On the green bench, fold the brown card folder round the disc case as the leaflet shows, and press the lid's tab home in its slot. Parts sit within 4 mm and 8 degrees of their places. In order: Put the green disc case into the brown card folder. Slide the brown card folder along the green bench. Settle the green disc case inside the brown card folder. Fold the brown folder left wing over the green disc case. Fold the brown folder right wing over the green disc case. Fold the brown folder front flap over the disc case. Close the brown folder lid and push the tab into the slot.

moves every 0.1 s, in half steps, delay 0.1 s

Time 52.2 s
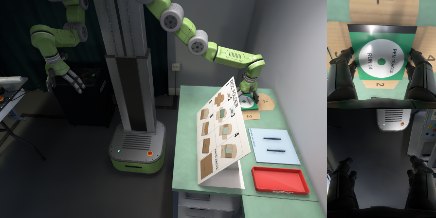C545 R376651442500600500599500489126t518426647i518574647m482574647r482426647e377616514 L605710477500600500600500506120t518569648i518432648m482432648r482568648e533623489

hold
Lt500490502i500516503m500516503r500483503
Lt500497501i500505502m500505502r500494502
Lt500501500i500499500m500499500r500501500
L498500500t500501500i500499500m500499500
Lt500502500i500499500m500499500r500501500
Li500499500m500499500
Lm500499501r500500501
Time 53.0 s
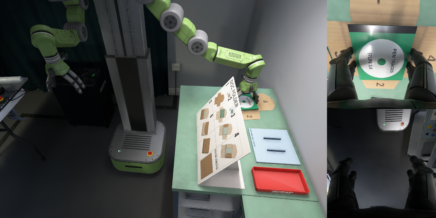C545 R376651442500600500599500489126t518426647i518574647m482574647r482426647e377616514 L605710477500600500600500507125t518571647i518430647m482430647r482571647e533623489

Lt500501501i500499501m500499501
hold
Lt500501500
hold
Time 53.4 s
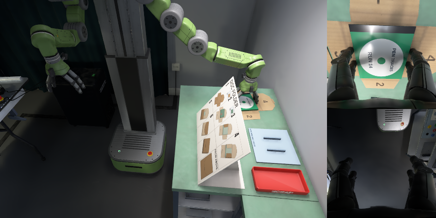C545 R376651442500600500599500489126t518426647i518574647m482574647r482426647e377616514 L605710477500600500600500507126t518572648i518429648m482429648r482571648e533623489

L498504502
L498506502
L496508503
L496510503
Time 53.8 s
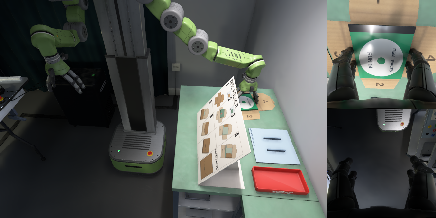C545 R376651442500600500599500489126t518426647i518574647m482574647r482426647e377616514 L606710477500600500600500507126t518572648i518429648m482429648r482570648e534622489

L497510505500502500500
L493510509i500501500
L490510518500502500500m500501500
L486510526500504500500
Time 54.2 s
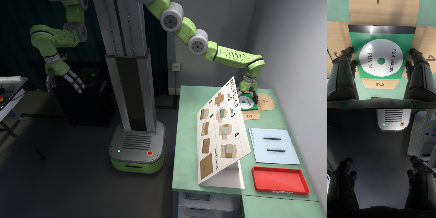C545 R376651442500600500599500489126t518426647i518574647m482574647r482426647e377616514 L605710478500600499600500506126t518573648i518429648m482429648r482571648e533623490

L481510535502506500500i500501500m500501499
L475510540502508500500t500499500
L466510543500508500500r500499500
L458510544500508500500
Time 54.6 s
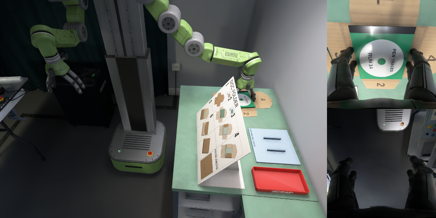C545 R376651442500600500599500489126t518426647i518574647m482574647r482426647e377616514 L602710485500600500600500502126t518573647i518429648m482429647r482572648e527628493

L447510542502510500500
L439510537502512500500i500502500
L430510532500512500500t500498501m500500501
L423510529500512500500r500497501
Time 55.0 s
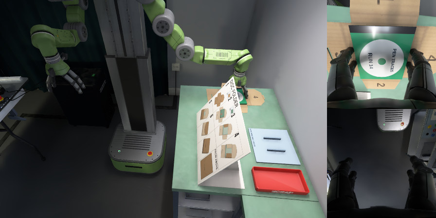C545 R376651442500600500599500489126t518426647i518574647m482574647r482426647e377616514 L591710492500600500600500494126t518573647i518429647m482429647r482572647e515636497

L417510526500514500500i500501501
L414510522500514500500t500498501i500501501
L413510517500514500500
L411510515502514500500t500498501r500496501
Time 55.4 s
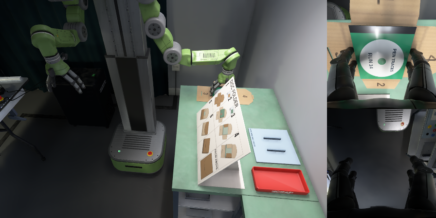C545 R376651442500600500599500489126t518426647i518574647m482574647r482426647e377616514 L575710497500600499599500485126t518573648i518429648m482429648r482572647e498642499

L411510515502514500500
L413510513500514500500
L415510512500512500500t500497500
L417510510500512500500
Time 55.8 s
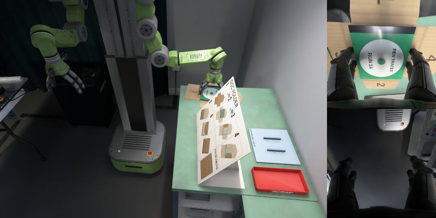C545 R376651442500600500599500489126t518426647i518574647m482574647r482426647e377616514 L558710499500600500597500476126t518572648i518429648m482429648r482571648e481645499

L421510509500512500500
L424510509500512500500i500502501r500497502
L432510508500510500500t500499501
L438510505500510500500
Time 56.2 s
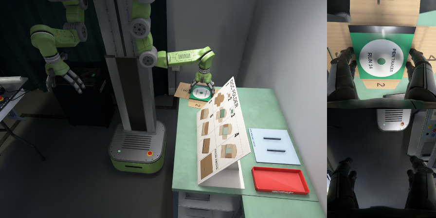C545 R376651442500600500599500489126t518426647i518574647m482574647r482426647e377616514 L544710501500600500595500468126t518571647i518429648m482429648r482571648e467645499

L442510504500508500500i500501501
L448510505500508500500
L458510506500506500500m500499500r500496501
L466510503500504500500
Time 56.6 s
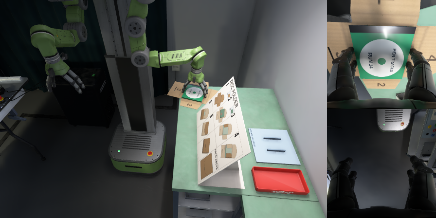C545 R376651442500600500599500489126t518426647i518574647m482574647r482426647e377616514 L535710501500600500593500463126t518572648i518430649m482430648r482571648e458643498

L474510502r500495501
L482510503500502500500t500499500m500499500
hold
L492504501t500500501
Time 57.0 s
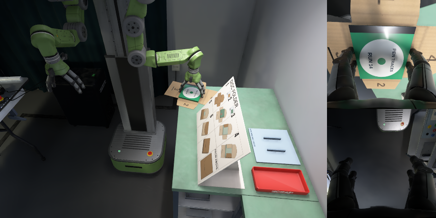C545 R376651442500600500599500489126t518426647i518574647m482574647r482426647e377616514 L532710502500600501592500462126t518572648i518430649m482430648r482571648e456643498

L494492501i500500499m500498500
L496478503
L500464502m500500499
L500456502t500500499m500501500r500499501
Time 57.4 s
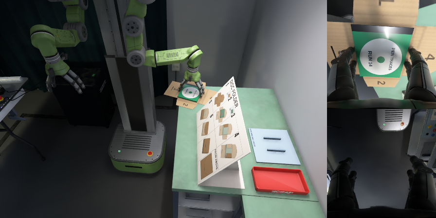C545 R376651442500600500599500489126t518426647i518574647m482574647r482426647e377616514 L531706502500600500592500462126t518572649i518430648m482428648r482567649e455642498

L500468500t500502499i500498500m500500499r500504499
L500482500t500502498i500497499m500498499r500506498
Lm500498499
Lt500501499i500498499m500498499r500504498
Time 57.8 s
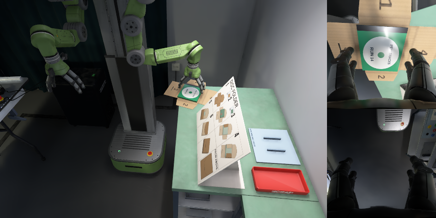C545 R376651442500600500599500489126t518426647i518574647m482574647r482426647e377615514 L531701502500600500592500462126t518573647i518427647m482428647r482571648e454642498

hold
hold
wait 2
L502500502
hold
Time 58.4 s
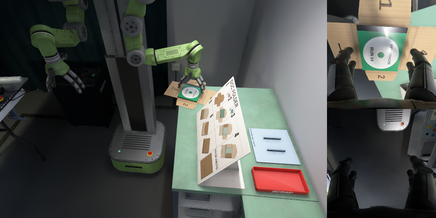C545 R376651442500600500599500489126t518426647i518574647m482574647r482426647e377616514 L531702502500600500592500462126t518574647i518426647m482426647r482574646e455642498

L502500500
hold
hold
L496524501498504500500
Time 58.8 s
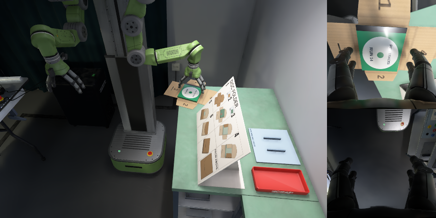C545 R376651442500600500599500489126t518426647i518574647m482574647r482426647e377616514 L532702502500600500592500462126t518574647i518426647m482426647r482574646e455642498

L494546499498506500500
L496544499
L498528498
L498516500
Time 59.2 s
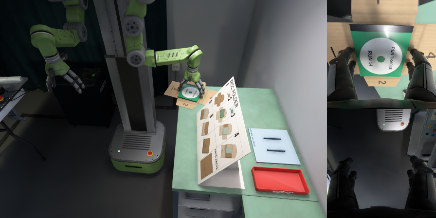C545 R376651442500600500599500489126t518426647i518574647m482574647r482426647e377616514 L531710501500600500591500459126t518574647i518426647m482426647r482574646e455642498

hold
hold
Lt500497500i500503500m500503500r500497500
L500502500t500491500i500509500m500508500r500491500
Lt500492501i500504501m500504501r500496501
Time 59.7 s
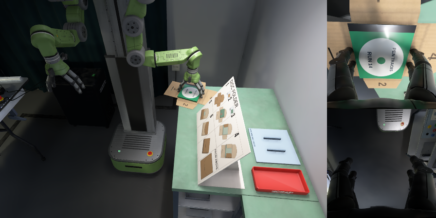C545 R376651442500600500599500489126t518426647i518574647m482574647r482426647e377616514 L531710501500600500591500459126t518573647i518427646m482427647r482572646e454642498

Lt500492502i500513503m500513503r500488503
Lt500488504i500521505m500521505r500480505
Lt500486504i500525505m500525505r500476505
Lm500523504r500477504
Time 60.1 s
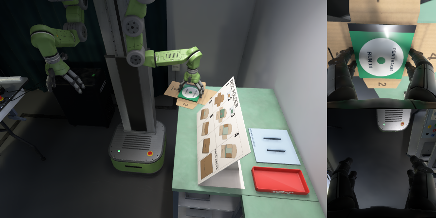C545 R376651442500600500599500489126t518426647i518574647m482574647r482426647e377616514 L531710501500600500591500459121t518568647i518432647m482432647r482568647e454642498

Lt500486503i500522504m500522504
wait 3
L500500502
L500496502
L504494499500498500500
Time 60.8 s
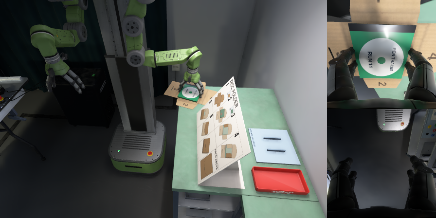C545 R376651442500600500599500489126t518426647i518574647m482574647r482426647e377616514 L531710501500600500591500459120t518568648i518432647m482432647r482568647e454642498

L506496499500496500500
L506498499500496500500
L504502499500496500500
L502504500
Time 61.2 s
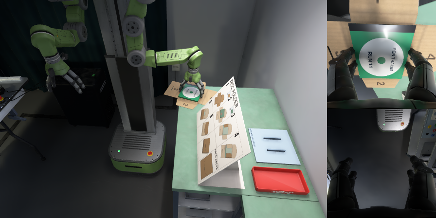C545 R376651442500600500599500489126t518426647i518574647m482574647r482426647e377616514 L532710501500600500592500462120t518568648i518432647m482432647r482568647e455643498

L500506500
hold
L498502500
hold
hold
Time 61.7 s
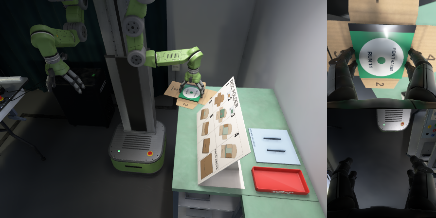C545 R376651442500600500599500489126t518426647i518574647m482574647r482426647e377616514 L532710501500600500592500462120t518568648i518432647m482432647r482568647e455643498

Lt500490503i500517504m500516504r500483504
Lt500497501i500505502m500505502r500494502
L498500500t500501500i500499500m500499500r500501500
L498496500t500501500i500499500m500499500r500501500
L500484500t500502500i500498500m500498500r500502500
L502470500t500502500i500498500m500498500r500502500
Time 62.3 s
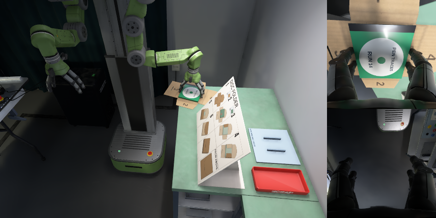C545 R376651442500600500599500489126t518426647i518574647m482574647r482426647e377616514 L532709501500600500592500462124t518570648i518430647m482430647r482570647e455643498

L500460502t500502500
L498460502t500502500i500498500m500498500r500502500
L498470500r500502500
L500484500t500501500i500498500
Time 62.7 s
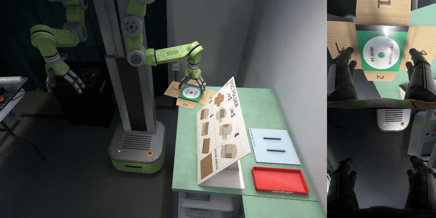C545 R376651442500600500599500489126t518426647i518574647m482574647r482426647e377616514 L532701501500600500592500462126t518573648i518427647m482427647r482573647e455642498

Lt500501499m500499500
hold
hold
L500498500 B500500502
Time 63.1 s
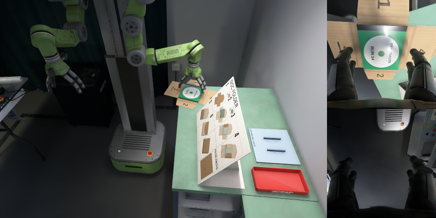C545 R376651442500600500599500489126t518426647i518574647m482574647r482426647e377616514 L532701501500600500592500462126t518574647i518426647m482426647r482574647e455642498

B500500506
B501500513
B502499520
B502499528
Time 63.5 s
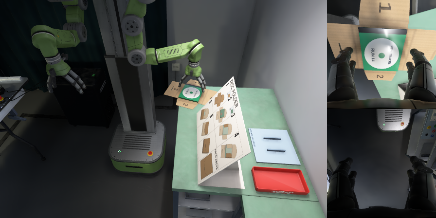C545 R379651440500600500600500492126t518426647i518574647m482574647r482426647e377616512 L532700504500600500594500465126t518574647i518426647m482426647r482574647e456642499

B503499534
B503500541
B504499547
B504499553
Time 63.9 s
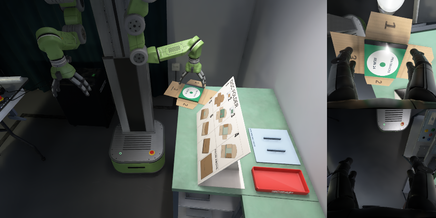C545 R388651434500600500600500504126t518426647i518574647m482574647r482426647e378616505 L534700515500600500597500476126t518574647i518426647m482426647r482574647e458642501

B505499558
B505499564
B506499569
B506499574
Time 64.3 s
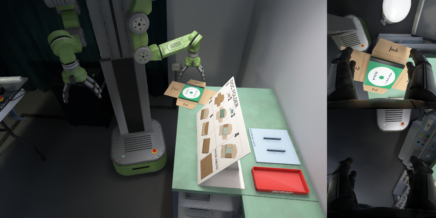C545 R405651426500600500598500522126t518426647i518574647m482574647r482426647e382616494 L533700532500600500600500494126t518574647i518426647m482426647r482574647e461642505

B506499577
B506499580
L499500502 B507499583
B507499586
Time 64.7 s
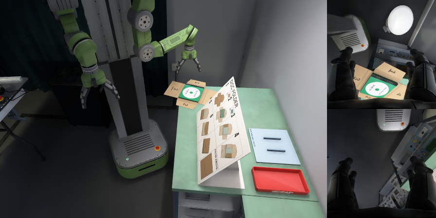C545 R427651421500600500590500544126t518426647i518574647m482574647r482426647e390615482 L528700553500600500599500517126t518574647i518426647m482426647r482574647e464642511

B507498587
B507498588
B507499588
B507499588
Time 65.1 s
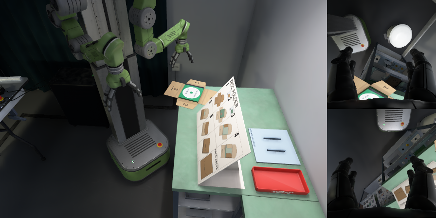C545 R453651421500600500576500565126t518426647i518574647m482574647r482426647e401615471 L516700575500600500591500542126t518574647i518426647m482426647r482574647e466642517

B507499587
B507498586
B507499584
B507499581
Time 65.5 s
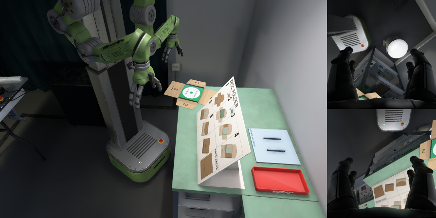C545 R477651428500600500557500582126t518426647i518574647m482574647r482426647e414615463 L500700592500600500578500563126t518574647i518426647m482426647r482574647e466642524

B507499578
B506498575
B505499570
B505499566
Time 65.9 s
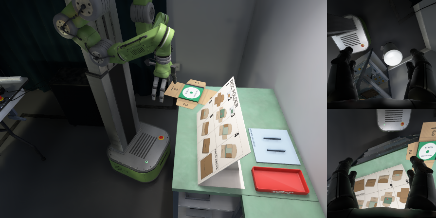C545 R497651438500600500538500592126t518426647i518574647m482574647r482426647e428615459 L483700604500600500562500578126t518574647i518426647m482426647r482574647e464642530

B505499561
B505499556
B504499550
B503499543
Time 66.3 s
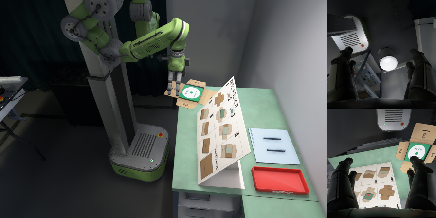C545 R509651449500600500522500597126t518426647i518574647m482574647r482426647e438615458 L469700610500600500548500588126t518574647i518426647m482426647r482574647e463642534

B503499537
B503500530
B502500523
B501500516
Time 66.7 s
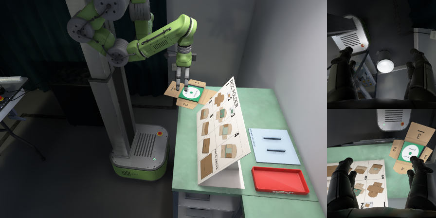C545 R515651456500600500513500599126t518426647i518574647m482574647r482426647e444616458 L460700613500600500540500592126t518574647i518426647m482426647r482574647e461642536

B501499510
hold
hold
hold
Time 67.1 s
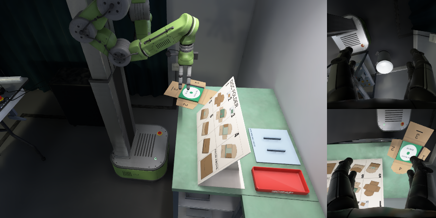C545 R517651457500600500511500599126t518426647i518574647m482574647r482426647e445616458 L459700613500600500538500592126t518574647i518426647m482426647r482574647e461642536

hold
hold
hold
R500506500e500506500 L500506500e500506500
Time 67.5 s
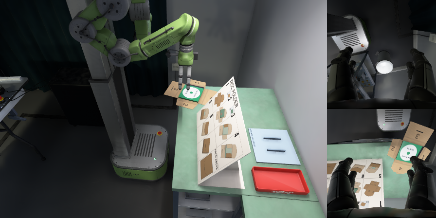C545 R517651457500600500511500599126t518426647i518574647m482574647r482426647e445616458 L459700613500600500538500592126t518574647i518426647m482426647r482574647e461642536

R500518500e500518500 L500518500e500518500
R498534498e500534500 L500532498e500534500
R498546498e500546500 L500546498e500544500
R500554500e500554500 L500556500e500548500
